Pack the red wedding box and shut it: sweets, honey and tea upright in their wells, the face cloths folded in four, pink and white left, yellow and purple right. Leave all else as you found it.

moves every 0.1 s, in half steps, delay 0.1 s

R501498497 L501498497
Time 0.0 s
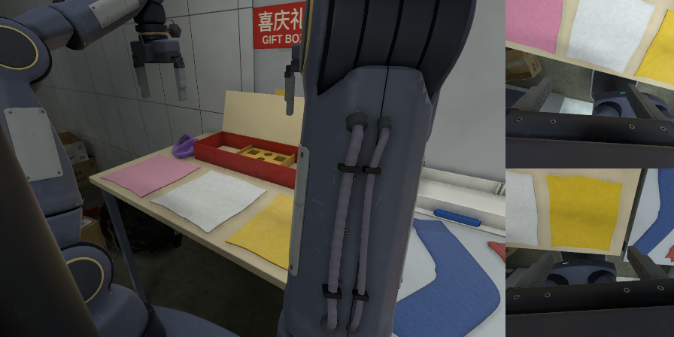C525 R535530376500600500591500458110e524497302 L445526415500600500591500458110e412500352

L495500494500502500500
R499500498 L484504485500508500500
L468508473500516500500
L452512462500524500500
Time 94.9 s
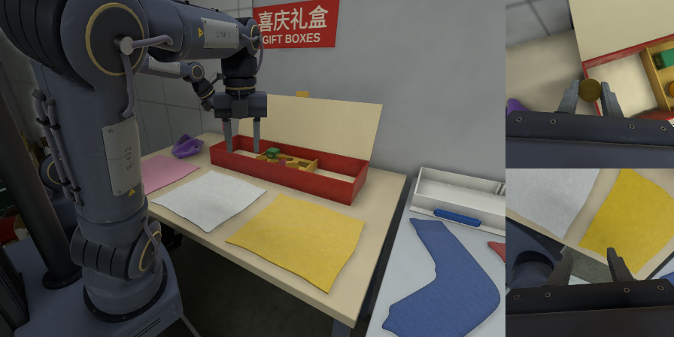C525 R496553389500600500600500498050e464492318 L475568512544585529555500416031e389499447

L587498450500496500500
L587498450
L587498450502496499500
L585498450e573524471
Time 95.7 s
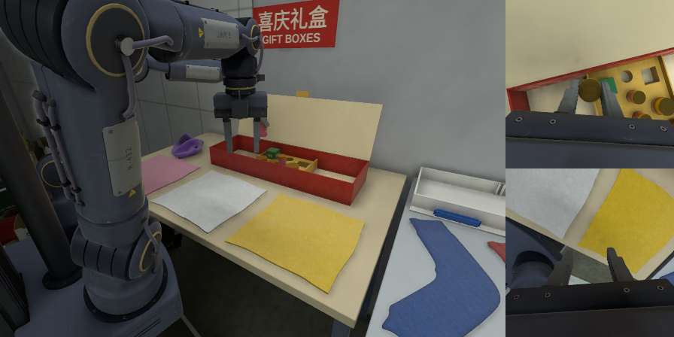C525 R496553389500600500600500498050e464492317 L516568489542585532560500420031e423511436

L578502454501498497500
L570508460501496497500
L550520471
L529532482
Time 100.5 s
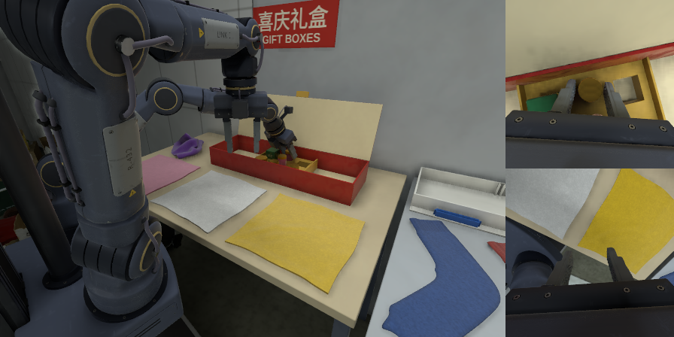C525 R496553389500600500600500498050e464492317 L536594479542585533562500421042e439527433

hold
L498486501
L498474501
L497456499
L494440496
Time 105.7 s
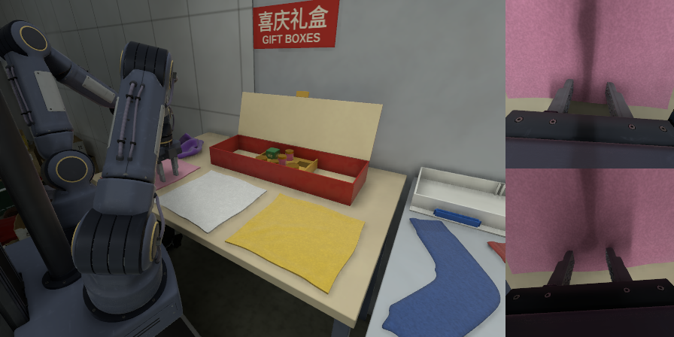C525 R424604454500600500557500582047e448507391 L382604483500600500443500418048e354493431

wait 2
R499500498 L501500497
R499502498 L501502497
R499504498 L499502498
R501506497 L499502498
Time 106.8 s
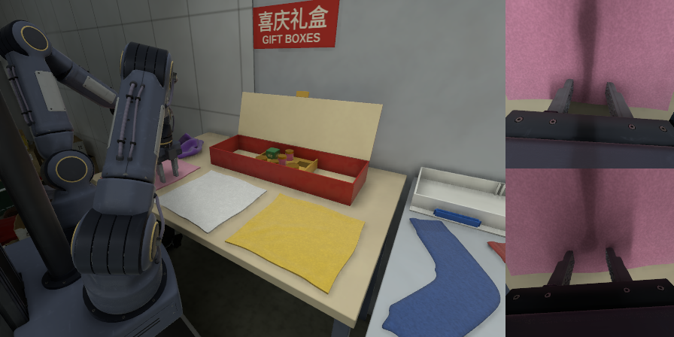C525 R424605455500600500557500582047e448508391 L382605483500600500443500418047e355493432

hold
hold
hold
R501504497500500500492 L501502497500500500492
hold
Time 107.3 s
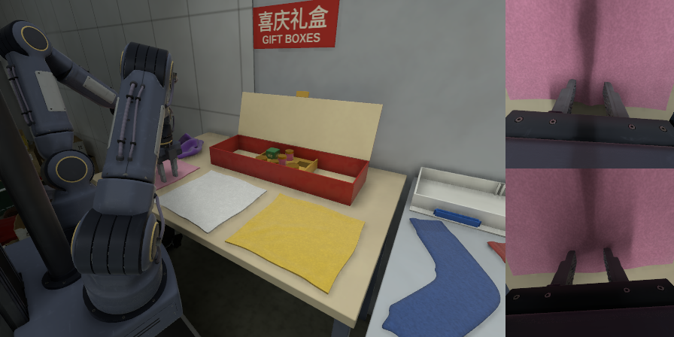C525 R424605455500600500557500582034e448508391 L382605483500600500443500418034e355493432

hold
hold
R501506497500500500493 L498502496500500500493
hold
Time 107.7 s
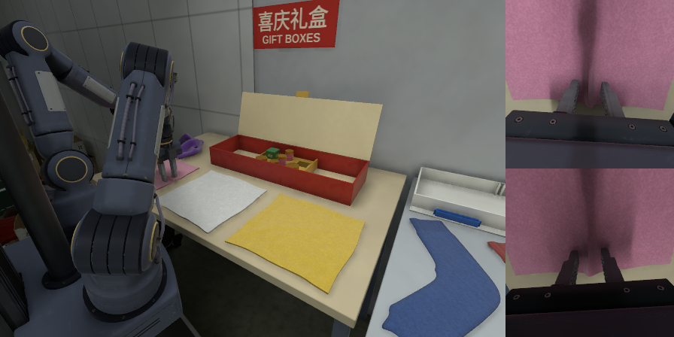C525 R424605455500600500557500582026e448508391 L382605483500600500443500418026e354493432

R500504496
hold
R501504497500500500492 L501502497500500500493
hold
R501506497
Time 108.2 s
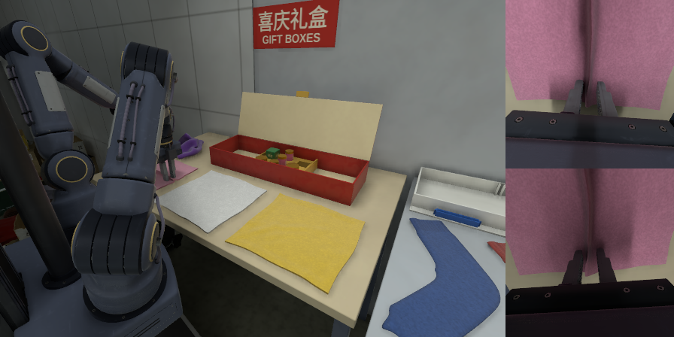C525 R424605455500600500557500582019e448508391 L382605483501600500443500418019e354493432

hold
R500504496500500500493 L499504498500500500492
hold
L498502496
R501506497
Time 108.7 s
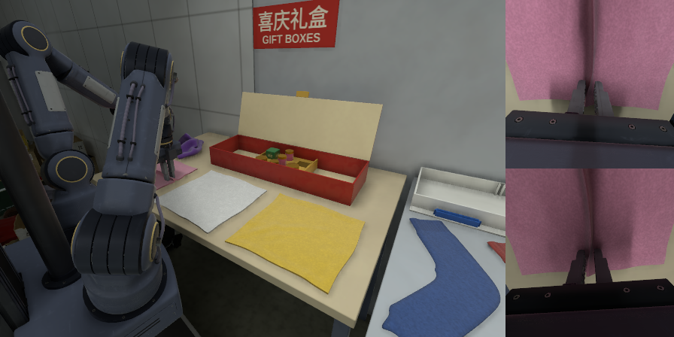C525 R424605455500600500557500582013e448508391 L382605483501600500443501418012e354493432

R501506497500500500495 L500502496501500502495
hold
R501504497500500500497 L500504496498500501497
hold
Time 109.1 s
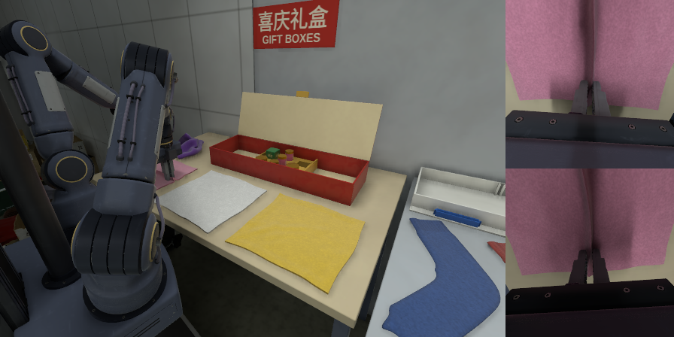C525 R424605455500600500557500582005e448508391 L382605483500600500443500418005e355493432

R501506497 L498502496
hold
R501506497499500498497 L498502496500500500497
hold
R501504497500500500500 L498504496
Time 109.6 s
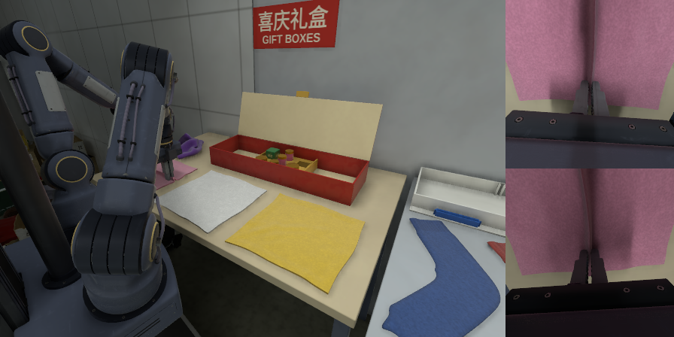C525 R423605455500600500557500582005e448508391 L382605483500600500443500418004e355493432

hold
hold
R500500496 L498498496
R499492494 L498490495
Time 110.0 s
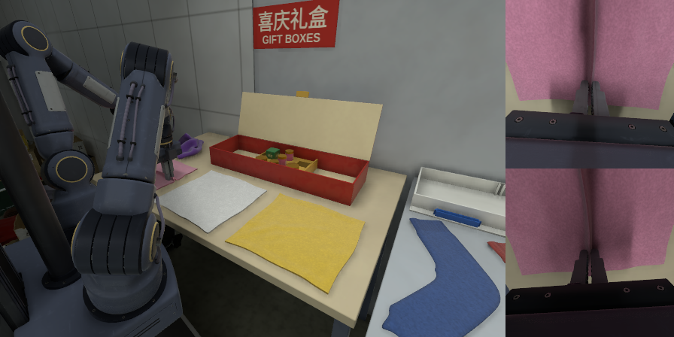C525 R424605455500600500557500582005e448508391 L382605483500600500443500418004e354493432

R497480493 L497478493
R496468491 L496466491
R495458489 L495458489
R494452487 L494454487
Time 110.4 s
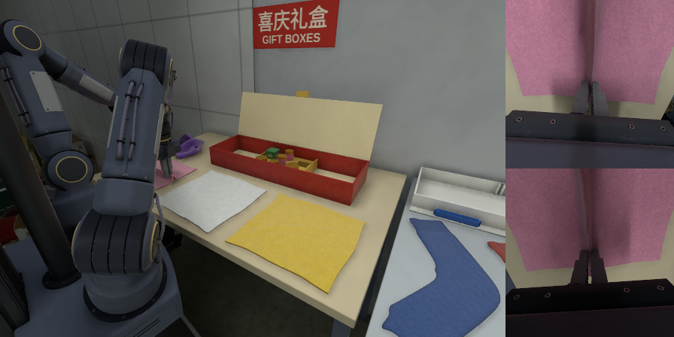C525 R423600454500600500557500582004e448505388 L381600481500600500443500418004e350493427

R492450488 L492450488
R492450488 L493450490
R493450490 L493450490
R492450488 L494450487
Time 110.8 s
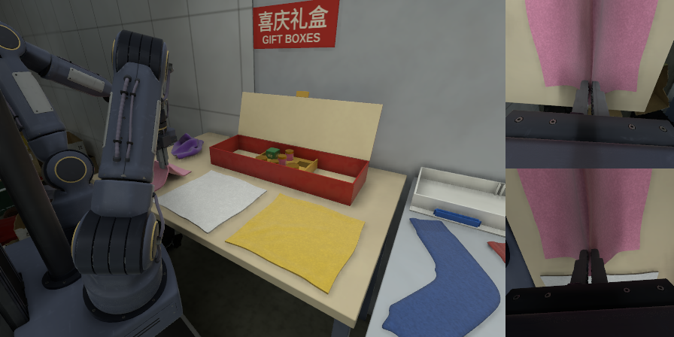C525 R421589451500600500557500582004e449502383 L380589479500600500443500418004e343493419

R492450488 L492450488
R495452489 L492452488
R496458491 L494458492
R496462491 L496462491
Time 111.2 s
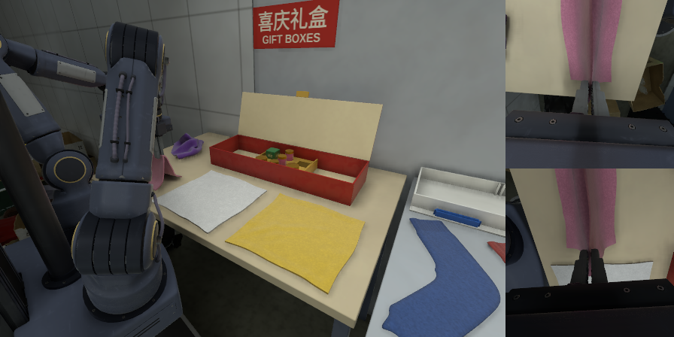C525 R420579449500600500557500582004e449499379 L378579477500600500443500418004e339495414

R497474493 L497474493
R498482495 L498482495
hold
hold
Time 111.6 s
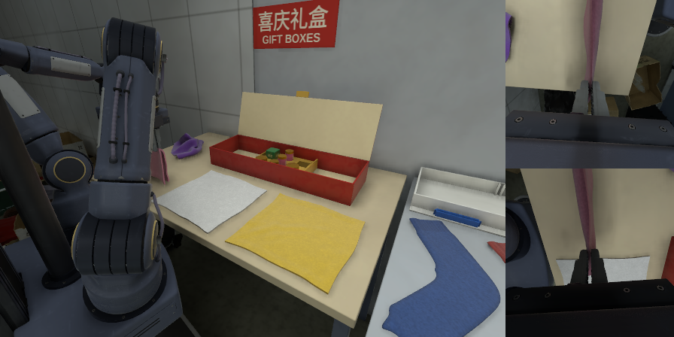C525 R419574449500600500557500582004e448498378 L378574476500600500443500418004e337495413

hold
hold
hold
hold
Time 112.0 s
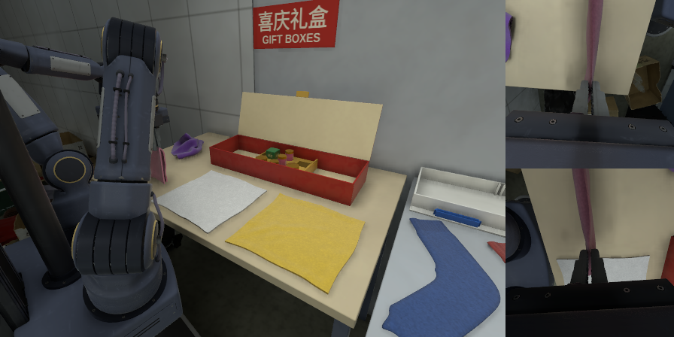C525 R419574449500600500557500582004e448499378 L378574476500600500443500418004e337495413

R501500497
hold
hold
hold
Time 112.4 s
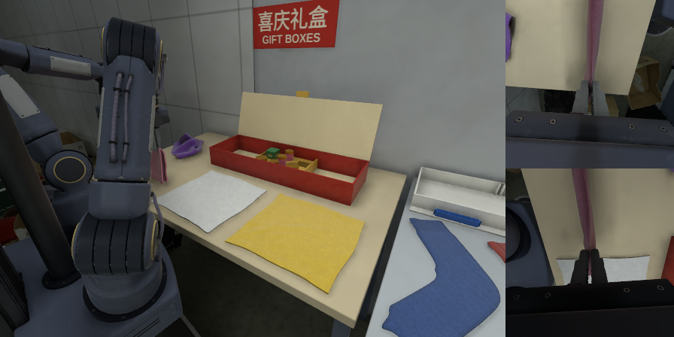C525 R419574449500600500557500582004e448499378 L378574476500600500443500418004e337495413

hold
hold
hold
hold
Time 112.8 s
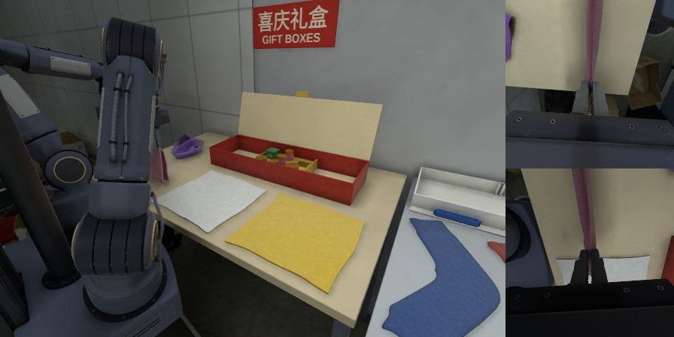C525 R419574449500600500557500582004e448499378 L378574476500600500443500418004e337495413

hold
hold
hold
hold
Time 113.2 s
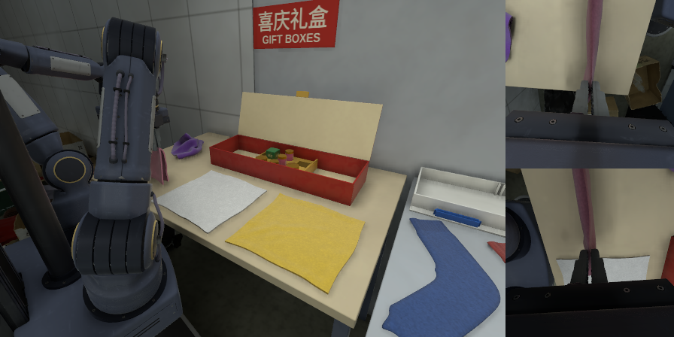C525 R419574449500600500557500582004e448499378 L378574476500600500443500418004e337495413

hold
hold
hold
R502502499 L503502501
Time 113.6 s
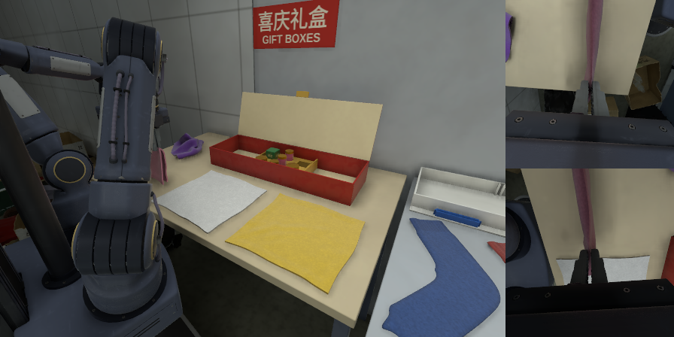C525 R419574449500600500557500582004e448499378 L378574476500600500443500418004e337495413

R506506504 L507506506
R511512510 L509512511
R515518518 L514518516
R518522520 L515522519
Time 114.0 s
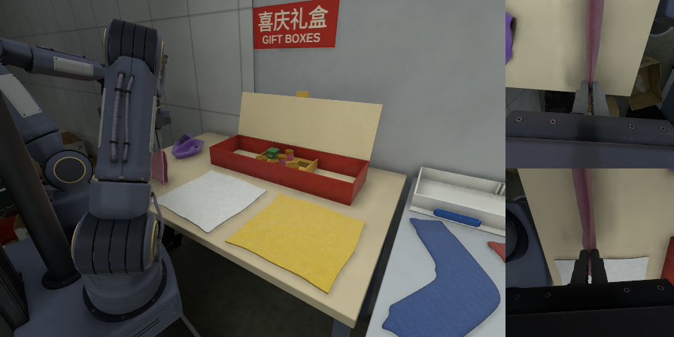C525 R421576451500600500557500582004e449500380 L379576478500600500443500418004e340494416

R518524520 L517522523
R518524520500500500500 L516522521
R516524521 L516524521
R516526521 L516526521
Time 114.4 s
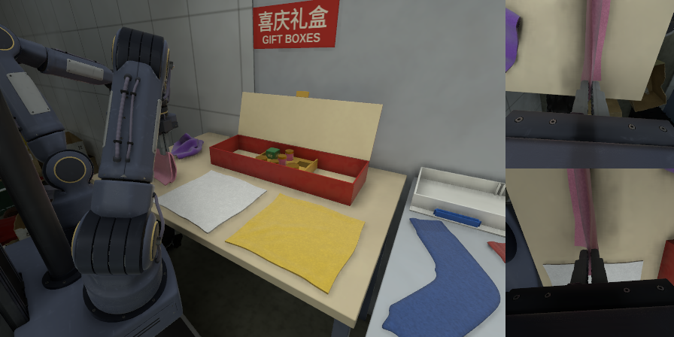C525 R425582456500600500557500582004e450503385 L383581484500600500443500418004e346493423

R516526521 L516524521
R517524519 L515524519
R515524519 L515524519
R515524519 L515524519
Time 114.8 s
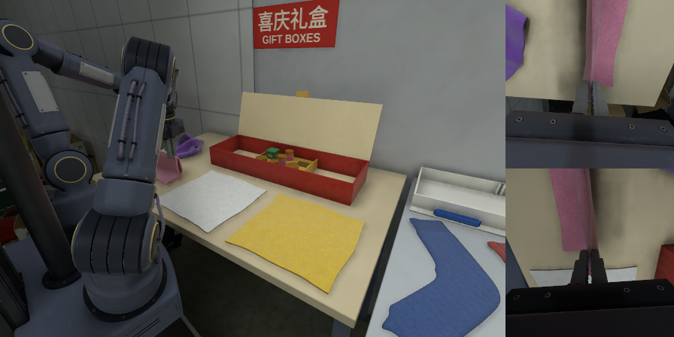C525 R428588461500600500557500582004e451507390 L387587489500600500443500418004e352493429

R515526519 L515524519
R518526520 L516524521
R518526520 L516526521
R515524519 L515526519
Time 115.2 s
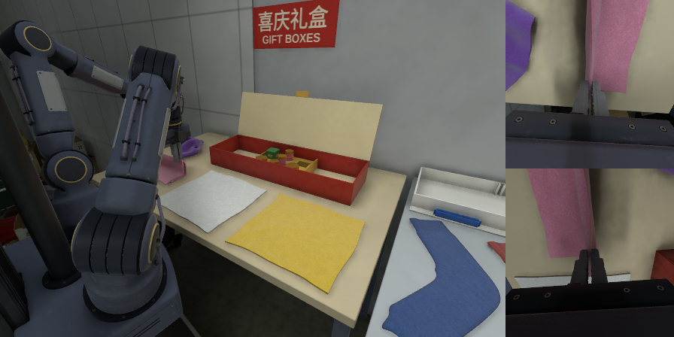C525 R431593465500600500557500582004e451510393 L390592493500600500443500418004e357493434

R516524521 L516524521
R516526521 L516524521
R518526520 L516524521
R516524517 L515524519
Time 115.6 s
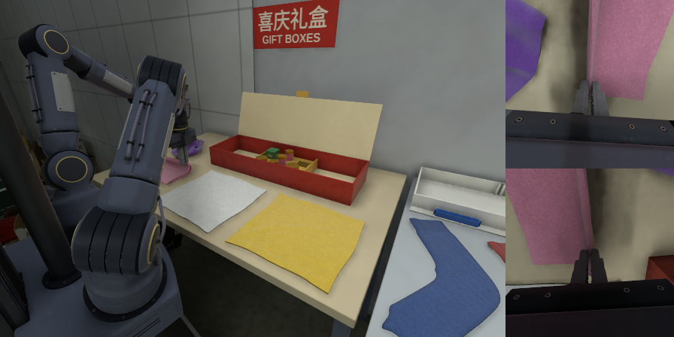C525 R435598470500600500557500582004e452515398 L393598498500600500443500418004e363495441

R514520516 L515520518
R510516513 L509514511
R508510507 L505508506
R503506501 L503504503
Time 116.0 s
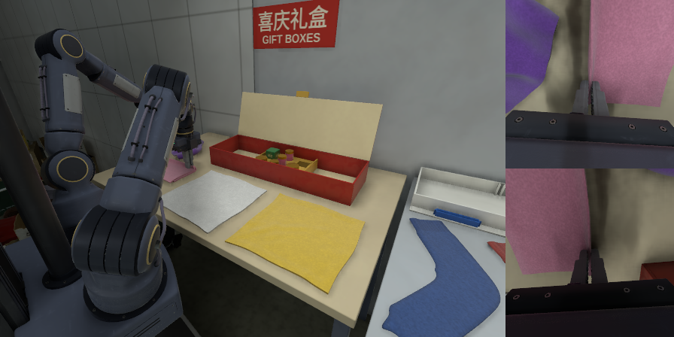C525 R438603475500600500557500582005e453519402 L396603502500600499443500418004e368497447

hold
hold
hold
R501502497500500500510 L500500500500498500510
R503502501500500500507 L503500503500498500508
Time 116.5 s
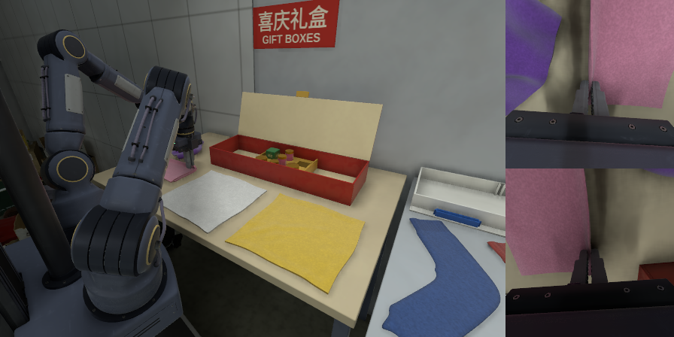C525 R438603475500600500557500582005e453520402 L396603503500600500443500418004e368497447

R504502505500500500513 L504498505502500499513
R507500506 L506498508
R508500507500500500517 L506498508500500500511
R508500507 L509498509
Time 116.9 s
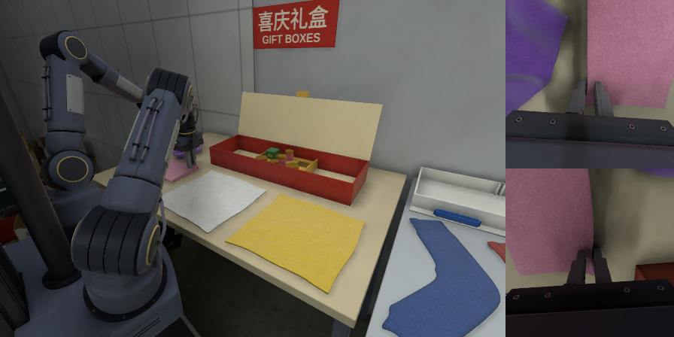C525 R439604477500600499557500582022e453521403 L398604505500600500443500418013e370498448

R508498507500500500505 L509498509500500500513
R509498509 L508498507
R507500510500500500503 L508500507503500501504
R506500508 L509500509
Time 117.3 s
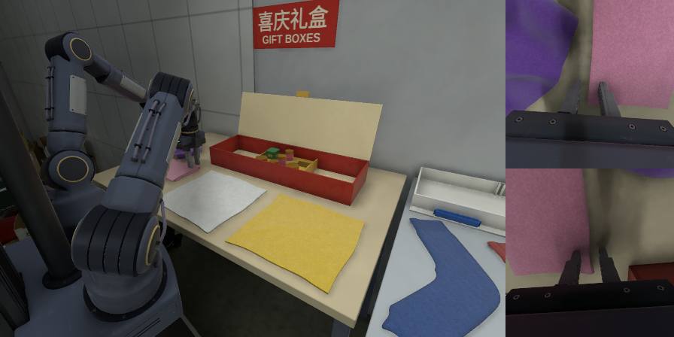C525 R441604479500600499557501582030e453524405 L399604507500600500443500418030e371499450

R505498506 L505498506500500500500
hold
R502500499
hold
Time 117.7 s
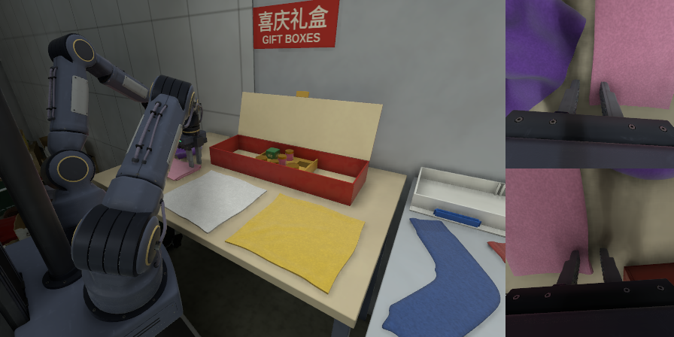C525 R442604480500600499557501582030e453525406 L400604508500600500443500418030e372499451

hold
R501490497 L502490499
R501480497502500499504 L502480499500500500504
R500468496 L501470497500498500500
R500460491501500502506 L499462494502496499508
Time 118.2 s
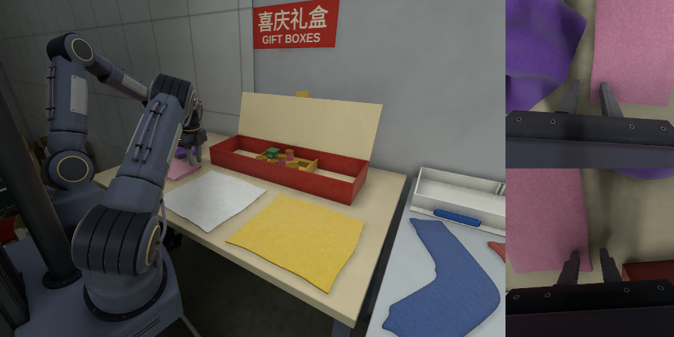C525 R442601480500600500557500582030e453524405 L400601508500600499443499418030e372499450

R505460482502502504500 L502464490502488499500
R511466475503504503500 L504474485500480500504
R516474467506506504500 L504486480500472500500
R518480461507506506503 L505494478500468500500
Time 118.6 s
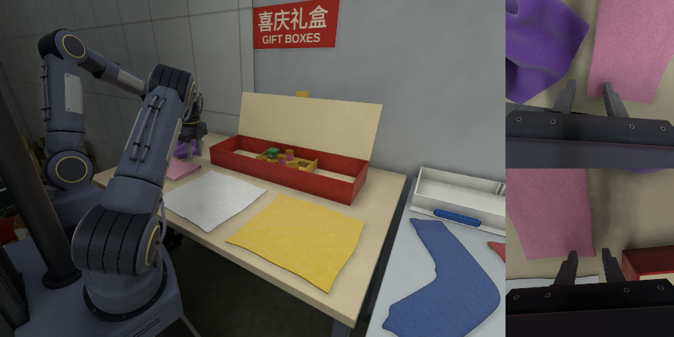C525 R444593476498600502560500580036e457516398 L401595506500600500456500410040e369497446

R519480459505508506500 L505496478500466500500
R519480459505508506500 L504496476500466500505
R519482459505506506500 L504496476500466500500
R519482459507506506500 L506496475500466500503
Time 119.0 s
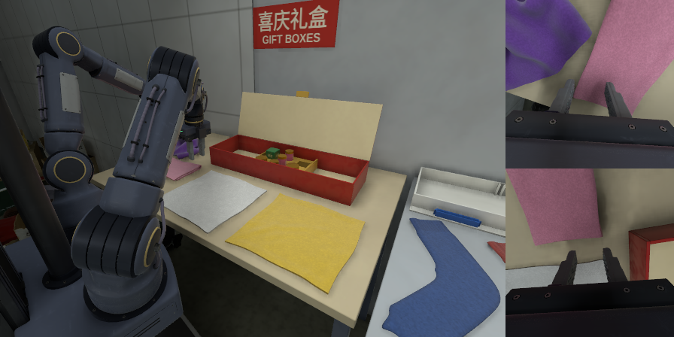C525 R448589467493600507564499577039e462509389 L402594501500600500480500402045e368495443

R519482459507508506500 L505496478500464500500
R519482459505508506503 L505496478500466500500
R519482459505506506500 L505498478500466500500
R519480459505506506504 L505498478500466500505
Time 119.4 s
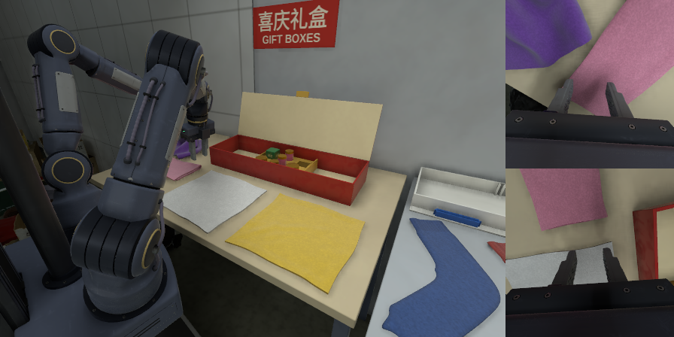C525 R452586459489599512568499573042e467502378 L403594497500600500506500400048e367494441

R517480459504508505500 L505496478500466500500
R519482460504508505500 L507494477500466500503
R519482460507508506500 L506496475500464500500
R519482459507506506500 L505498478500466500503
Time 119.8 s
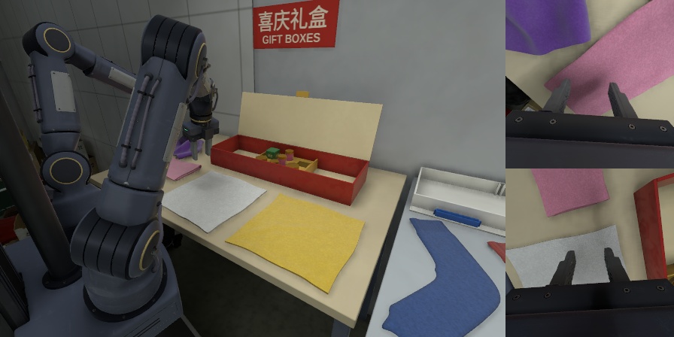C525 R456582451486598517572498569043e470498367 L405594492500600500532500405056e365493438

R519482459505506506503 L505496478500466500500
R519482460505508506500 L504496476500466500500
R519482460507508506500 L505496478500466500500
R519482459507506506500 L505498478500466500505
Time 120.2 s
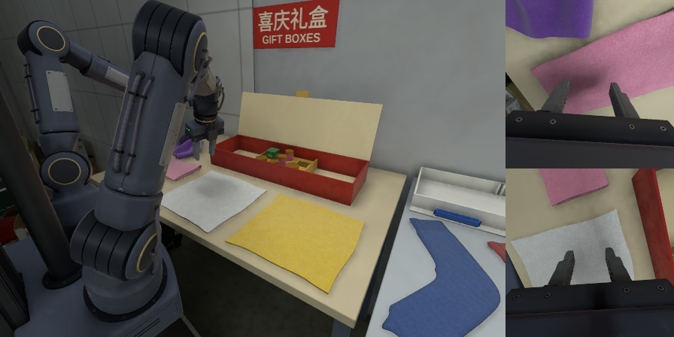C525 R461578442483596523576498565046e472495355 L406593488500600500555500417059e364493436

R518480457505506506500 L507498477500466500500
R519480459505508506500 L505500478500468500500
R525476453508510507503 L506508480500470500500
R531472448510512508500 L508520483502474499500
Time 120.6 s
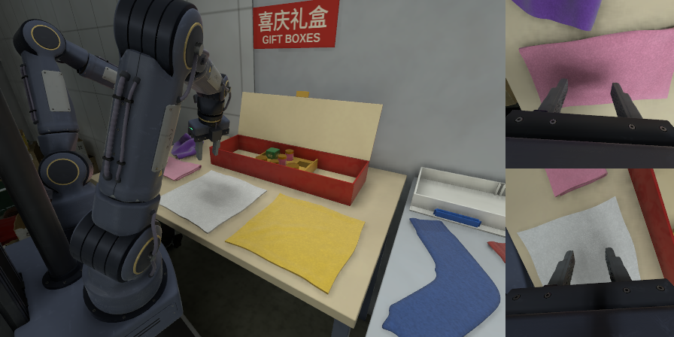C525 R466574433479594529580499560046e472493342 L407594484500600500574500433064e363492435

R538470443513514509500 L507532486502482499500
R538468443515514509500 L507538490500486500500
R531472453512512508500 L506532493500490500500
R522482470507508506500 L505520496499494498500
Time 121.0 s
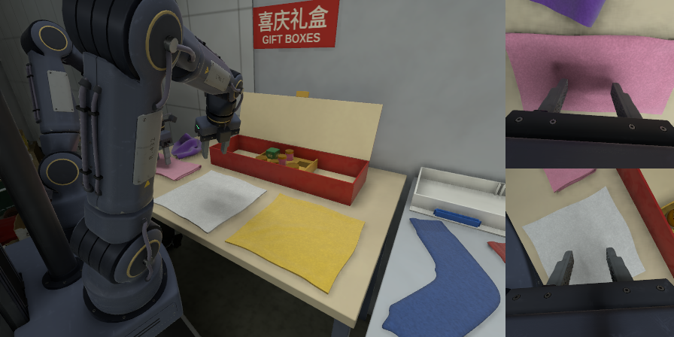C525 R473568422477589540585499552049e469492326 L409601482500600501581501442064e368493437

R510492484 L501510497
L499502498500500500500
hold
hold
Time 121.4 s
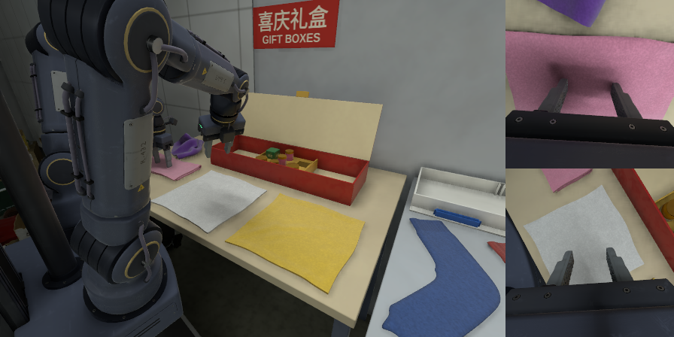C525 R475567420476588541586500551049e468492324 L409603481500600500582500443064e369493438

hold
hold
R497498499
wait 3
L501500502
L505504506
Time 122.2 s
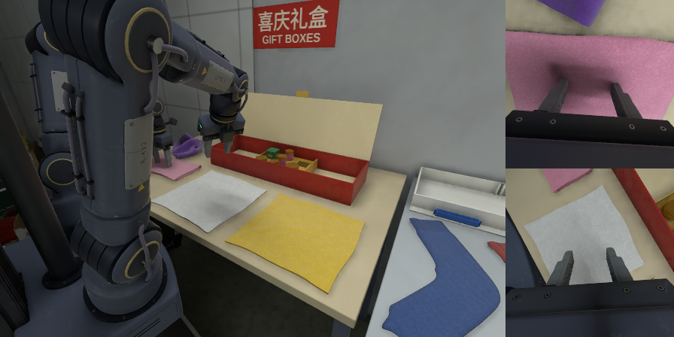C525 R475567420476588541586500551049e468492324 L409603481500600500582500443064e369493438

L506506508
L503506503
L500504500
hold
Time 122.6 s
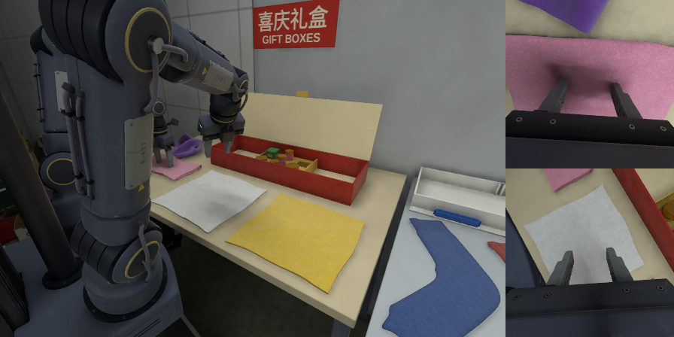C525 R475567420476588541586500551049e468492324 L410604483500600500582500443064e371494439

L499504498500500500503
L499504498500500500503
L499502498500500500492
hold
L499504498500500500492
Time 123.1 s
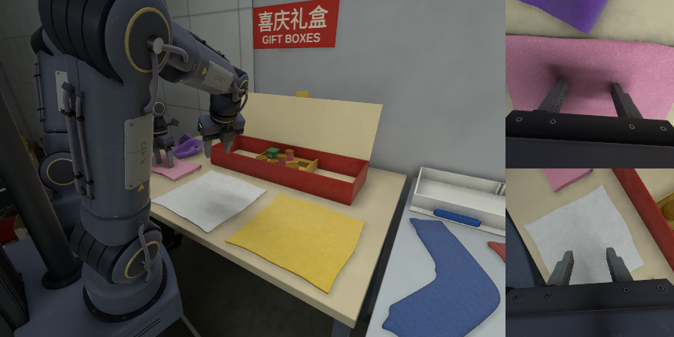C525 R475567420476588541586500551049e468492324 L410604483500600500582500443066e371494439

hold
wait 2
L497504499500500500492
hold
hold
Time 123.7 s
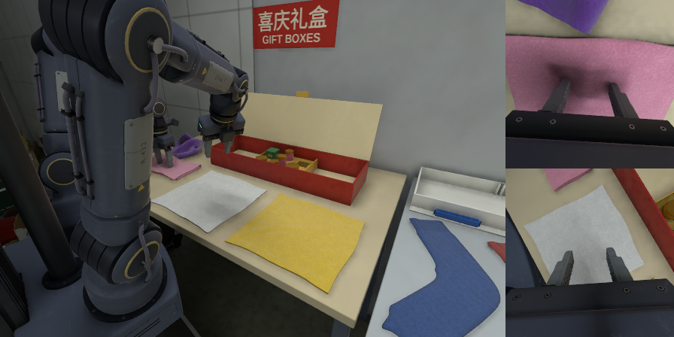C525 R475567420476588541586500551049e468492324 L411604483500600500582500443058e371494439

hold
hold
hold
L499504498500500500492
hold
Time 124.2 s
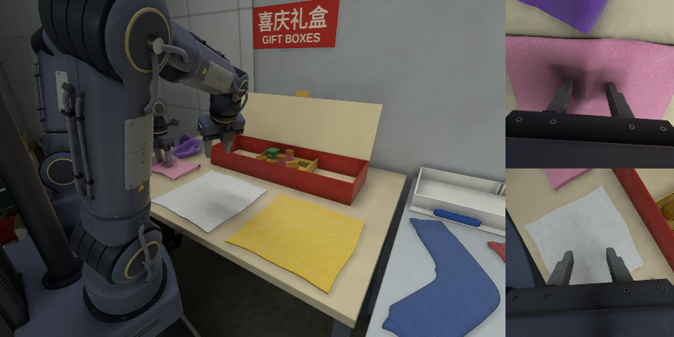C525 R475567420476588541586500551049e468492324 L411604483500600500582500443044e371494439

hold
hold
L499504498500500500492
hold
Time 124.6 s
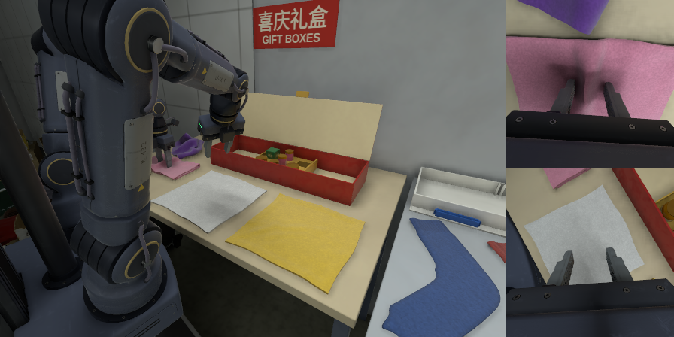C525 R475567420476588541586500551049e468492324 L411604483500600500582500443035e371494439

L497504497500500500497
hold
L498504496500500500492
hold
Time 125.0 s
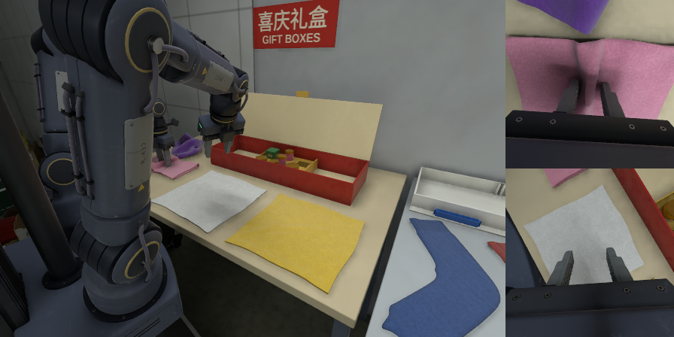C525 R475567420476588541586500551049e468492324 L411604483501600500582500443025e371494439

hold
hold
L497504499500500500492
hold
hold
